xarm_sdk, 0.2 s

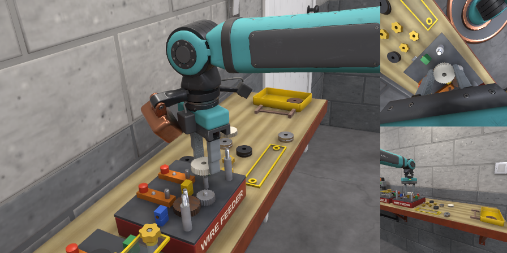R 440 -36 992, 0 0 -100, -82 57 0, 47. Camera 177 509 1350, 43 -80 -42, -90 -43 -9
arm.set_servo_cartesian([439.8, -35.7, 992.0, -179.9, 0.0, -124.5])
arm.set_gripper_position(360)

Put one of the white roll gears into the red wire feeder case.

arm.set_servo_cartesian([439.3, -36.3, 975.6, -179.9, 0.0, -124.5])
arm.set_gripper_position(282)
